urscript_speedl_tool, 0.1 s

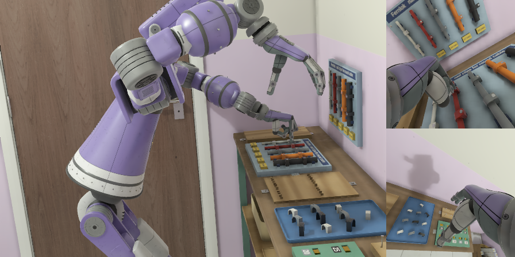R 224 267 1350, 0 100 0, 97 0 -26, 96, tips 15 -12 123, 21 106 124, 4 106 125, -13 107 122. L 319 593 2048, 33 94 -8, -94 33 -4, 0, tips 21 -44 80, 17 -46 124, 7 -43 74, -10 -40 66. Base. Camera 626, -2 25 97, 100 8 0

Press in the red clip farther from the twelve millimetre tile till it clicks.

speedl(in_tool([0.000, 0.000, 0.000, 0.00, 0.00, 0.00]), a=5) # right
rq_move(0) # right
set_thumb([0.000, 0.000, 0.000]) # right
set_index([0.000, 0.000, 0.000]) # right
set_middle([0.000, 0.000, 0.000]) # right
set_ring([0.000, 0.000, 0.000]) # right
speedl(in_tool([-0.004, 0.023, 0.038, 0.00, 0.00, 0.00]), a=5) # left
rq_move(255) # left
set_thumb([0.000, 0.000, 0.000]) # left
set_index([0.000, 0.000, 0.000]) # left
set_middle([0.000, 0.000, 0.000]) # left
set_ring([0.000, 0.000, 0.000]) # left
set_base([0.000, 0.000, 0.00])
